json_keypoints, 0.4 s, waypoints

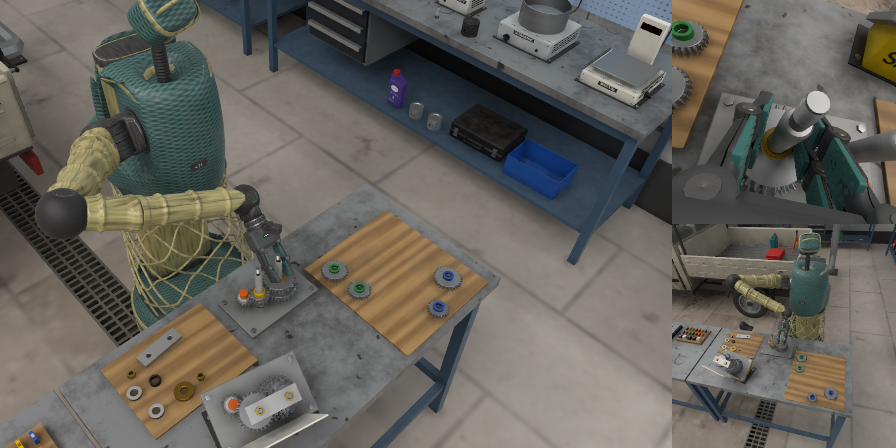R 693 -34 102, 70 1 -71, 1 -100 0, 32. Base. Camera 1598 -658 1455, -51 47 -72, 64 77 5
{"arm": {"points": [608.3, -34.8, 187.6, 692.4, -7.6, 102.4, 693.2, -59.8, 102.4]}, "base": [0.0, 0.0, 0.000]}

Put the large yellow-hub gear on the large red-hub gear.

{"arm": {"points": [606.9, -35.0, 183.6, 691.3, -13.3, 98.7, 692.0, -53.5, 98.6]}, "base": [0.1, 0.0, 0.001]}
